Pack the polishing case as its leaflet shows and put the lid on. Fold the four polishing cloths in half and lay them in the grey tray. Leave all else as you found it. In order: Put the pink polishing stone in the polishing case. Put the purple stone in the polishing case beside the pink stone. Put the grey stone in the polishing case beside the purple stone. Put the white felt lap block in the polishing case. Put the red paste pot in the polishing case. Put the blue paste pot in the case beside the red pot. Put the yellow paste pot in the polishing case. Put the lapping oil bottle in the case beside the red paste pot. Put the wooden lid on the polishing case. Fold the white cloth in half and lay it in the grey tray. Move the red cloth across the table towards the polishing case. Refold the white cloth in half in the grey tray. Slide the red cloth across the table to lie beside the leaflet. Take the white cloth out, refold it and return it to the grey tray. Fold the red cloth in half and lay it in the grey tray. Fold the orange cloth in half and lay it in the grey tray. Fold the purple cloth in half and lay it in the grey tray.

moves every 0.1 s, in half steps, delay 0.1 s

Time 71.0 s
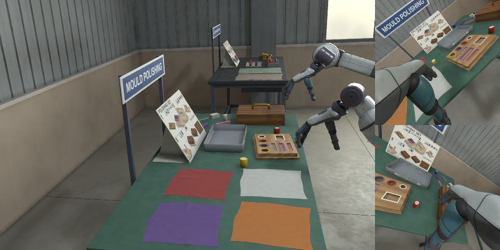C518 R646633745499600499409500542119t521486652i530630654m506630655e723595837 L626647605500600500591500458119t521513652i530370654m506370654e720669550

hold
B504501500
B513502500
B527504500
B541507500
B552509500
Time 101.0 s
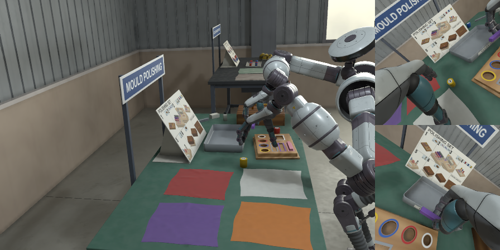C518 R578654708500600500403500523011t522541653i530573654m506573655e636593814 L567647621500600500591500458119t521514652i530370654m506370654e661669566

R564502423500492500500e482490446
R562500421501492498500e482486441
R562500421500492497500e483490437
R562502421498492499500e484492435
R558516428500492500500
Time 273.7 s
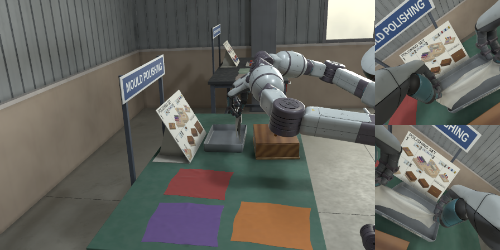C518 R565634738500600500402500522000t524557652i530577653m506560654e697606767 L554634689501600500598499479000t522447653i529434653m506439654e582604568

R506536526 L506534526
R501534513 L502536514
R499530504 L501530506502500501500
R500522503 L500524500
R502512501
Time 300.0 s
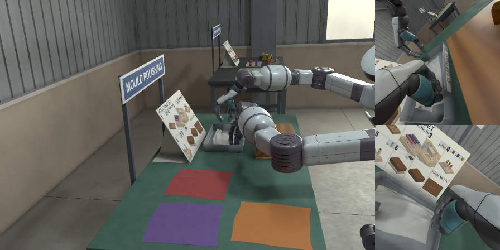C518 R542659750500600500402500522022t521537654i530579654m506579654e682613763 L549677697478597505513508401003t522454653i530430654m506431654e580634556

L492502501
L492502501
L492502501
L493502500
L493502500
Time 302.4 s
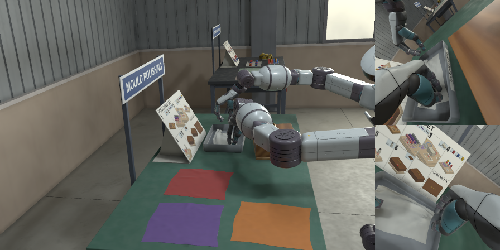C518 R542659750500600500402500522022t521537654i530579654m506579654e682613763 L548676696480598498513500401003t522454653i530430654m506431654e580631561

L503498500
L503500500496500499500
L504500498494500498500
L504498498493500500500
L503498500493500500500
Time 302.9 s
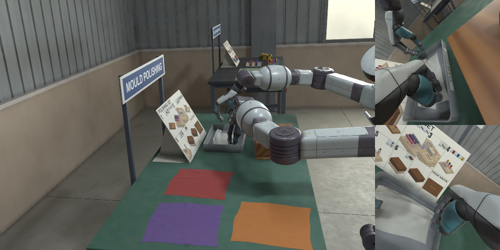C518 R542659750500600500402500522022t521537654i530579654m506579654e682613763 L548675696480598493513495401003t522454653i530430654m506431654e581629563

L503500500
L504500498494500498500
L502500497494500498500
L504498498494500498500
L504500498496500499500
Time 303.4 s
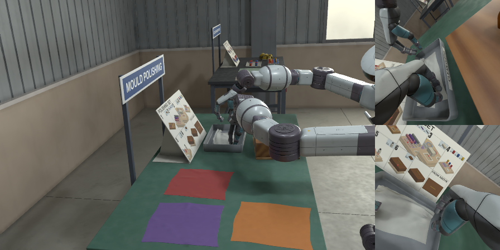C518 R542659750500600500402500522022t521537654i530579654m506579654e682613763 L549675695481597488513490401003t522454653i530430654m506431654e581627565

L504500498494500501500
L503500500493500500500
L503500500494500498500
L503502500494500498500
L501504498496500499500
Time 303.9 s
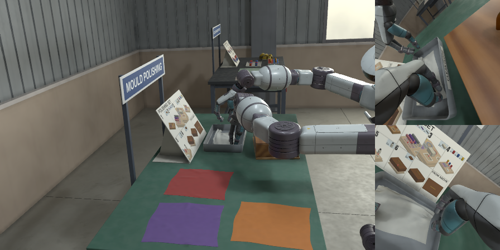C518 R542659750500600500402500522022t521537654i530579654m506579654e682613763 L550675695482597483512485402003t522454653i530430654m506431654e581626567

L501506498
L501508498
hold
L500502500
hold
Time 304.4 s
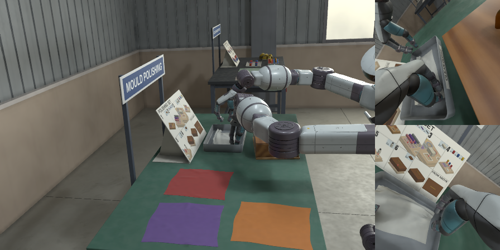C518 R542659750500600500402500522022t521537654i530579654m506579654e682613763 L550676694482596481512483402003t522454653i530430654m506431654e581626568

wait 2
L500502500
L500504500
hold
L500504500
hold
Li500500501
hold
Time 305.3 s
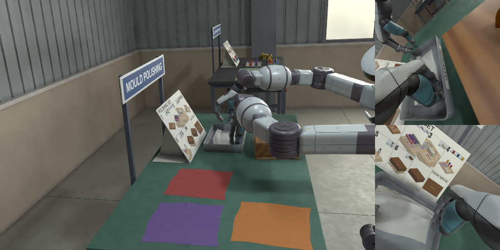C518 R542659750500600500402500522022t521537654i530579654m506579654e682613763 L550677694482596481512483402003t522454653i530431654m506431654e581626568

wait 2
L498504499i500498500
L496504499
L493504500
L490502500
L490502500i500498501
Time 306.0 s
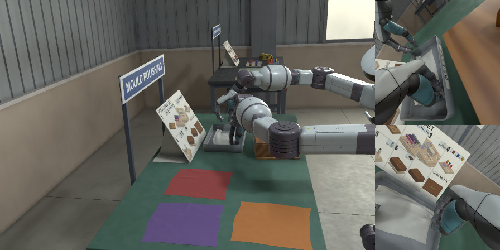C518 R543659750500600500402500522022t521537654i530579654m506579654e682613763 L550677694482597481512483402003t522454653i530431654m506431654e581626568

L490504500
L492504501i500498501
L492504501i500497501
L492502501
L492502501
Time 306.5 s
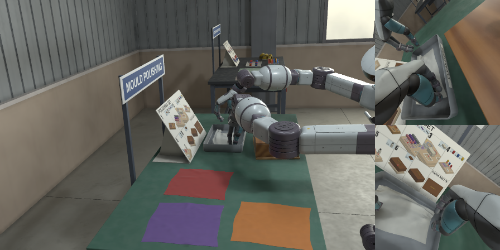C518 R543659750500600500402500522022t521537654i530579654m506579654e682613763 L548677694482597481512483402002t522454653i530432654m506431654e581627569

L490504500
L492504501i500497501
L493502500
Li500496501
L497504500
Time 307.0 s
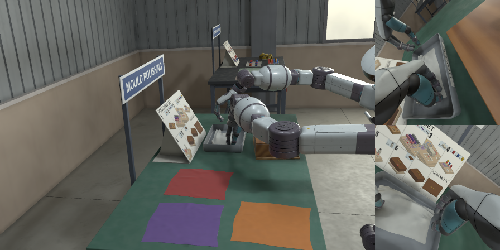C518 R543659750500600500402500522022t521537654i530579654m506579654e682613763 L546677695482597481512483402003t522454653i530431655m506431654e582627570

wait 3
L499504502
L496502502
L494502501
L493504500
L493504500
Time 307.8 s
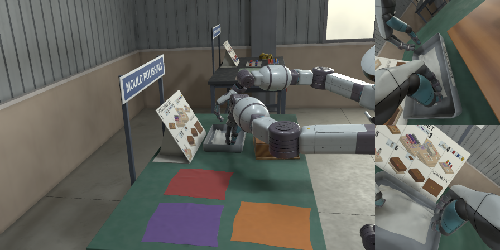C518 R542659750500600500402500522022t521537654i530579654m506579654e682613763 L545676695482597481512483402003t522454653i530430655m506431654e582627570

L492502501
Li500498501
L494504501
L494504501
L493504500
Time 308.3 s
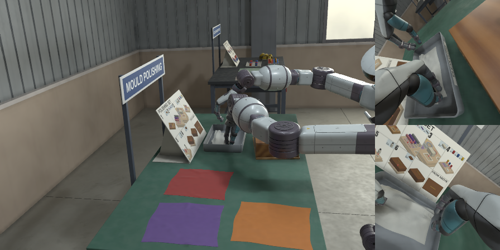C518 R542659750500600500402500522022t521537654i530579654m506579654e682613763 L544676695482597481512483402003t522454653i530430655m506431654e582627570

L493502500
L493504500
L493504503
L494504501i500499500
L493502500
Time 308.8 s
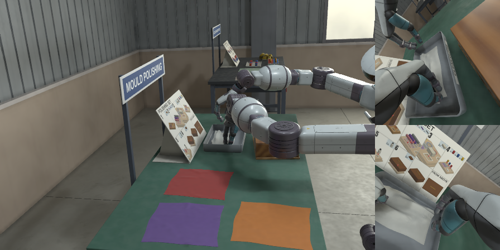C518 R542659750500600500402500522022t521537654i530579654m506579654e682613763 L542676695482597481512483402003t522454653i530430655m506431654e582627571

L493502500
L494504501
hold
hold
L500498500
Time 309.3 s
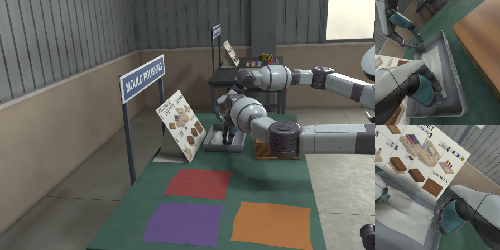C518 R543659750500600500402500522022t521537654i530579654m506579654e682613763 L541677695482597481512483402003t522454653i530431654m506431654e582627571

L500496500
L504492498
L508492496i500501500
L512494494
L515498493
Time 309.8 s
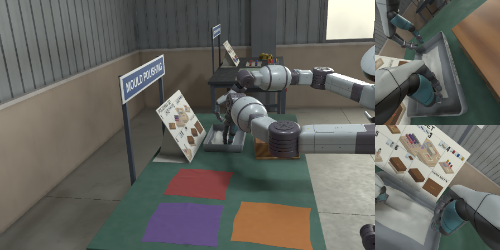C518 R542659750500600500402500522022t521537654i530579654m506579654e682613763 L542675694482596481512483402004t522454653i530429655m506431654e582627571

L515502496
L514504498
L507508497
L504508498
hold
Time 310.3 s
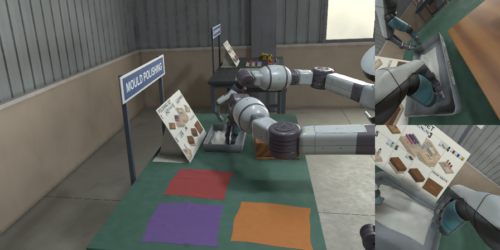C518 R542659750500600500402500522022t521537654i530579654m506579654e682613763 L545676693482596481512483402003t522454653i530430655m506431654e581627569

L500502500
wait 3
L500502500
hold
L500504500
hold
hold
L498502499i500499500
L496502499
L494502501
L494502501
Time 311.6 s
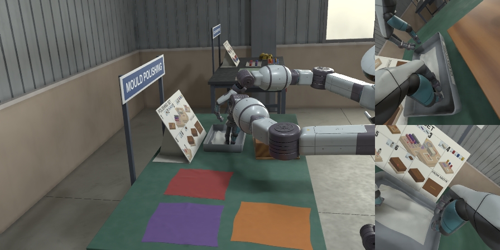C518 R542659750500600500402500522022t521537654i530579654m506579654e682613763 L545677693482597481512483402003t522454653i530431654m506431654e581628569

L494502501
L493502500
L492502501
L492504501i501498500
L493502503
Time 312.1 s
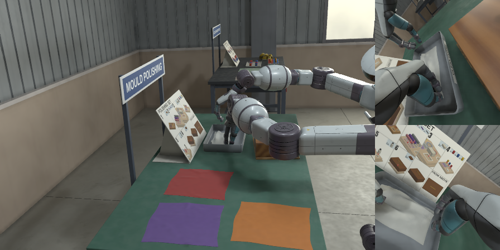C518 R542659750500600500402500522022t521537654i530579654m506579654e682613763 L543677694482597481512483402003t522454653i530431654m506431654e582628569

L494502501
L493502500i500497501
L493502500
L493502503
L493504503i499497501
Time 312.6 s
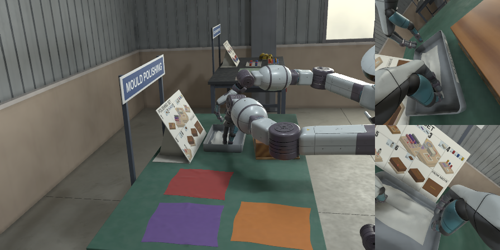C518 R542659750500600500402500522022t521537654i530579654m506579654e682613763 L542677694482597481512483402003t522454653i530431654m506431654e582628570

L493504503i499497502
L493502500
L493502500
hold
hold
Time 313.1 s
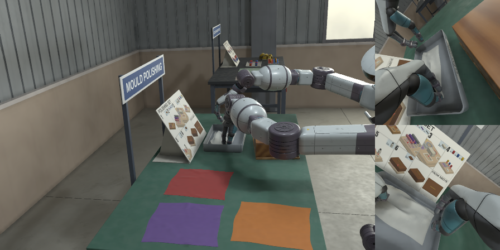C518 R543659750500600500402500522022t521537654i530579654m506579654e682613763 L540676694482597481512483402003t522454653i529431655m506431654e582628571

Li501497501
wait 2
L497500500
L496498502i500496500
L490496503
L485494504i500498500
L481494506i500501500
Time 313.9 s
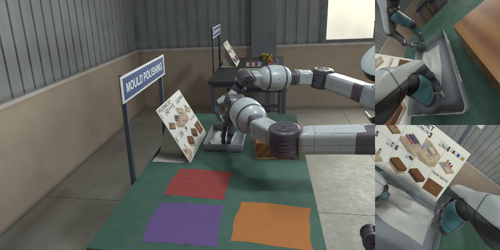C518 R542659750500600500402500522022t521537654i530579654m506579654e682613763 L539676694482596481512483402004t522454653i530428655m506431654e582628572

L481498506i500503500
L480500508
L478500507
L478500507
L478500507
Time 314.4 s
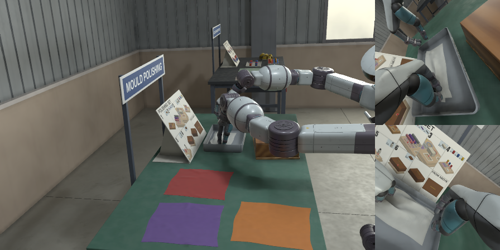C518 R542659750500600500402500522022t521537654i530579654m506579654e682613763 L534675696482597481512483402003t522454653i530430655m506431654e583628576

L478500507
L480498508
L484496506500498500500
L488492504503494500500
L493490500503494500500
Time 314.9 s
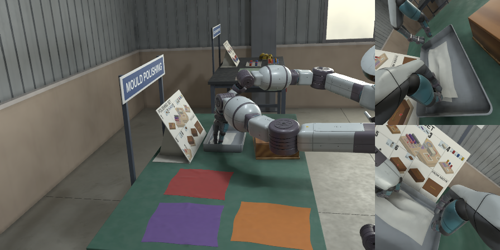C518 R542659750500600500402500522022t521537654i530579654m506579654e682613763 L529675698482597481513483402003t522454653i530430655m506431654e584627580

L496490499503494500500
L498488499503494500500
L497488500504492498500
L497490498502492497500
L497490498502492497500
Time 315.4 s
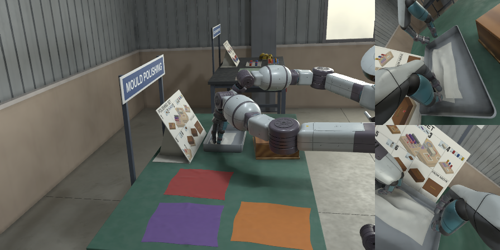C518 R542659750500600500402500522022t521537654i530579654m506579654e682613763 L528672698485597482518485403003t522454653i530430655m506431654e584626579

L498490499501492498500e500490497
L497490500503494500500e499488494
L498490499503494500500
L497488498504494498500
L498488499504492498500
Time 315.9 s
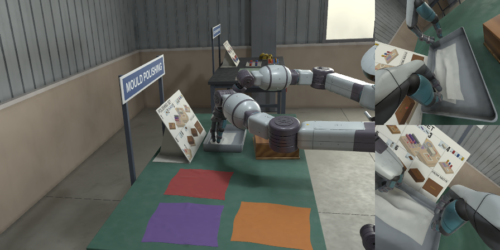C518 R542659750500600500402500522022t521537654i530579654m506579654e682613763 L528670698487598483524487404003t522454653i530430655m506431654e583624578

L497488500504492498500
L499490502501494498500
L497488500501494498500
L500490500504494498500
L498490499504492498500
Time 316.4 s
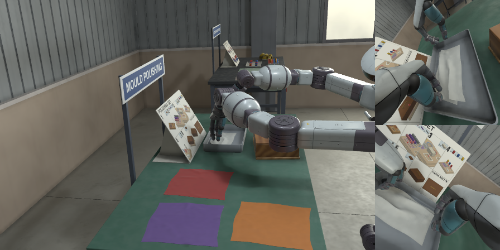C518 R542659750500600500402500522022t521537654i530579654m506579654e682613763 L527667698490598485529489405003t522454653i530430655m506431654e583623578

L497490498504492498500
L497488500501492498500
L498490499501494498500
L500492500501494498500
L498494499503496500500
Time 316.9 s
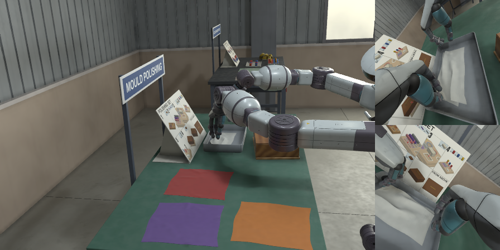C518 R542659750500600500402500522022t521537654i530579654m506579654e682613763 L527664697493599487535490407003t522454653i530430655m506431654e583623577

L498494499503496500500
hold
hold
hold
R499500492t500499499i500501500m500501500 L499500492500498500500t500502500i500498499m500498500
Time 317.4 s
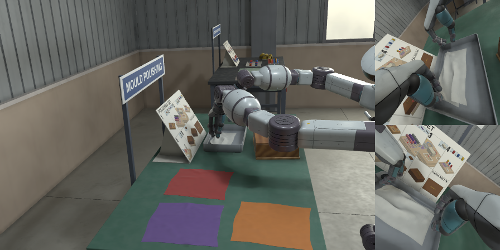C518 R542659750500600500402500522022t521537654i530579654m506579654e682613763 L527663697493599488538492408003t522454653i530430655m506431654e583622576

R495500482t500495499i500505500m500504500 L495498482501496498500t500505500i500495499m500494500
R493500468500502500500t500492500i500508500m500508500 L492498470501494498500t500509500i500492500m500491500
R491498460t500490500i500510500m500510500 L489498460503492500500t500510500i500490500m500490500
R489498449500504500500t500489500i500510500m500511500 L487496449503488500500t500511500i500489500m500490500e490498444
R488498438m500507500 L484494440504484498500t500511500i500489500m500489500e490494434
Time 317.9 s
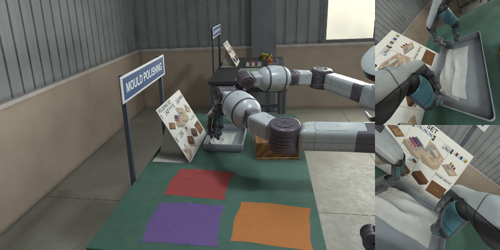C518 R541659744500600500403500523041t521528653i530589654m506589654e680613763 L525663691494599489542493410023t522463653i530421654m506420654e582623571

R485500424500504500500 L482494429504482498500t500511500i500489500m500489500
R482498417500504500500e463490484 L480496420504482498500t500510500i500491500m500491500
R480498413501506498500e456486479 L478494413506480499500
R480498413e453486477 L478494413506480499500
R481498411500504500500e457488477 L478494413504480498500
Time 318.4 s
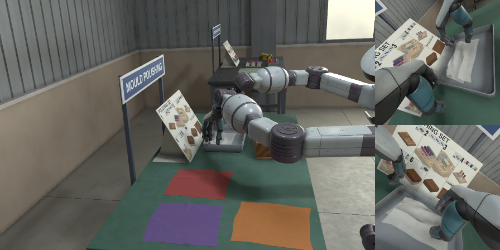C518 R537659724501600500404501527052t521522653i530594654m506594654e672611759 L520661672496600493556496417051t521478653i530406654m506406654e579623552

R483500413500504500500e454492475 L479496415504480498500
R482496414500506500500e455488473 L478492416504480498500
R482500414e450490470 L479496415504480498500
R480496413500504500500e450488467 L476492415504480498500
R481502411500504500500e446496465 L479498415504480498500
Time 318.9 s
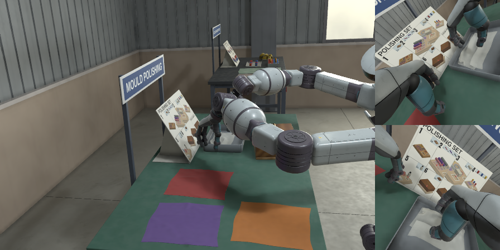C518 R532658703501600500405501530052t521522653i530594654m506594654e660608753 L515660651499600497570499428052t521478653i530406654m506406654e580623533

R479498412e446494462 L478494416504480498500
R479502412500502500500e445494459 L479498415503480500500
R476502415e447492458 L476498415503482500500
R474504416e446492455 L476502415503482500500e518498439
R472508417e446496452 L475506417501482498500e519498445
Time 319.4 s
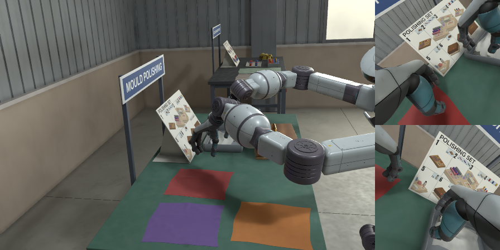C518 R527659681501600500405501533052t521522653i530594654m506594654e647606743 L510659630500600500581500441052t521478653i530406654m506406654e583625516

R469508415500498500500e447496451 L474504418500484500500e519498448
R471512416e448502449 L477512418498484499500e518502449
R471510416500496500500e451502448 L475512417498484499500
R470510418e452504447 L475510417500482500500
R470510418500496500500e452498442 L475508417500482500500
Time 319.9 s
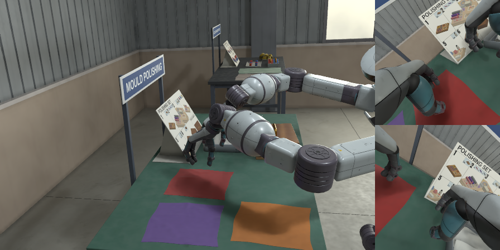C518 R520661660501600500405501531052t521522653i530594654m506594654e633606730 L504662609500600500589500454052t521478653i530406654m506406654e588625502

R468510417500496500500 L475510417500484500500
R469506415 L475508417500484500500
R471516416499496502500 L477518418498484499500
R470520421e462508442 L475520421498484499500
R474530436 L479532436498486499500
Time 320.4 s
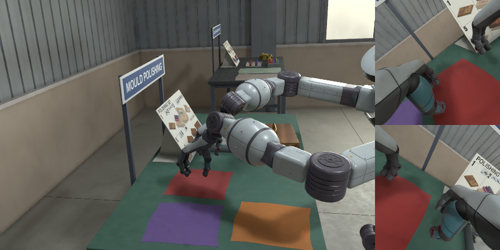C518 R512664639501600499404501528052t521522653i530594654m506594654e621607715 L498664588501600500594499467052t521478653i530406654m506406654e593626491

R482540453502498501500 L486542454499490502500e513510478
R490546473 L494546474499494502500
R496544485 L496542488
R499536494 L500536497
R501528498 L500526500
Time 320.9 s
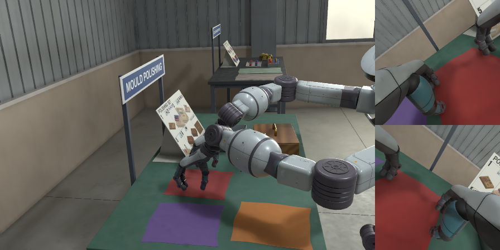C518 R509674630501600500404501527052t521522653i530594654m506594654e616611706 L495674580500600500596500473052t521478653i530406654m506406654e596630487

L500514500
R500504500
hold
R500500500
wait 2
R500504500 L500504500
R500512500 L501510498
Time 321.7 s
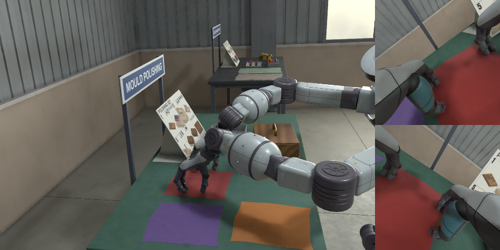C518 R509676630501600500404501527052t521522653i530594654m506594654e615613706 L495677580500600500596500473052t521478653i530406654m506406654e596631486

R500518500 L501514498
R498516499 L500512500
R498510499 L500510500
L500510500m500500501
Ri501501501 Li500500501
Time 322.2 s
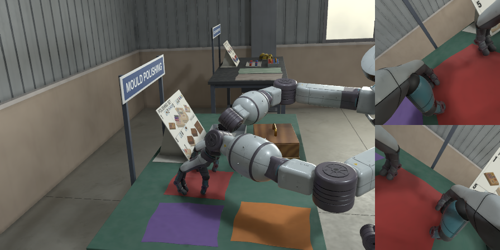C518 R509678630500600500404500527051t521522653i529593654m506594654e615615706 L495679579500600500596500473052t521478653i530406654m506406654e596632486

Lm500500501
R500510500i501502501m500501501
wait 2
Ri500502500
hold
Ri500503500
Lm500499500
Li499499499
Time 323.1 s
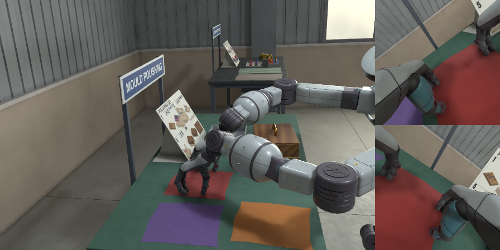C518 R509678630500600500404500527052t521521653i530594655m506594655e615615706 L495678579499600500596501473052t521478653i530406655m506406654e597632486

hold
Rt500502500i500499500m500498500 Lt500498500i500503500m500502500
R501510498t500505500i500496500m500495500 L500512500t500495500m500505500
R504510498498500499500i500495500 L503512500i501504500
R508510496t500504500m500499500 L507512497t500495500i500505500m500505500
R510510497t500503500i500495500 L508510499t500495500m500505500
R508510496t500503500i500495500 L507510497t500496500i500505500m500505500
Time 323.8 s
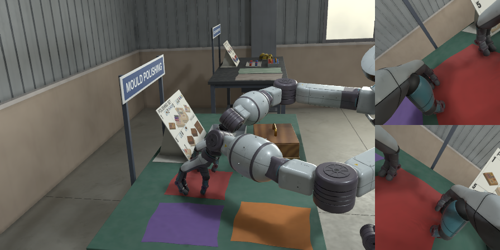C518 R509678629499600500404499527046t521526653i530590655m506594655e616615707 L496678579500600500596500473046t521475653i530408655m506410654e597632486

R508510496t500503500i500495500m500499500 L507510497t500496500i500507500m500505500
R508510496t500503500i500495500m500499500 L507512497t501496500i500507500m500505500
R510510497t500503500i500495500m500499500 L508512496t500496500i500508499m500505500
R510510497i500494500m500499500 L510512497t500496500i500509499m500505500
R510510497t500503500i500498499 L510510497t500496500i500509499m500505500
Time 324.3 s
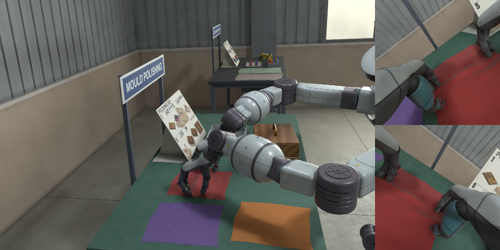C518 R511678629499600500404499527040t521530653i530585655m506597655e616615707 L497678579499600500596501473036t521469653i530409656m506418654e598632484

R510512497i500497499 L507510497t500497500i500506500m500505500
R510510497t500503500 L506510495t500498500i500507499m500505500
R510510497i500498499 L508512496t500497500i500508499m500505500
R510510497t500502500 L508512496t500496500i500509499m500505500
R508510499t500502500 L510510497m500505500
